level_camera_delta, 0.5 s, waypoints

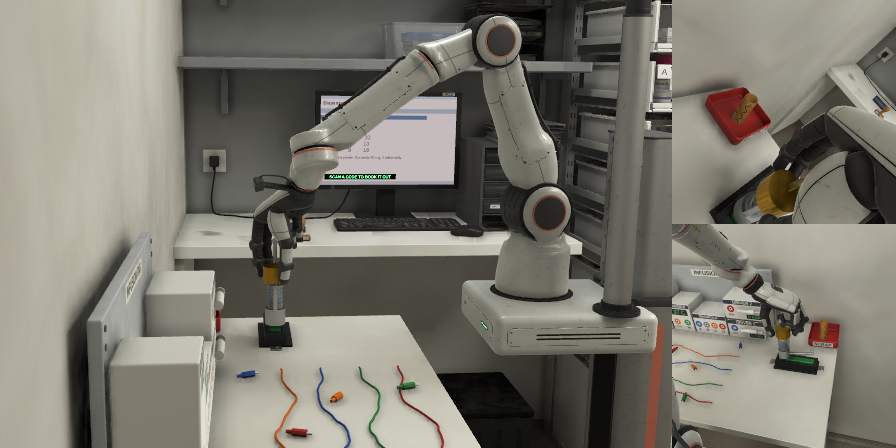R -122 424 1747, 2 100 0, -51 1 86, 55, tips 21 28 177, 34 105 179, 8 105 178, -14 57 94, -30 56 84. Camera 1460, 0 18 98, 100 -1 0

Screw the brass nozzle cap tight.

R502498500500438501474t501516497i499490498m500492498r500500498l500500498
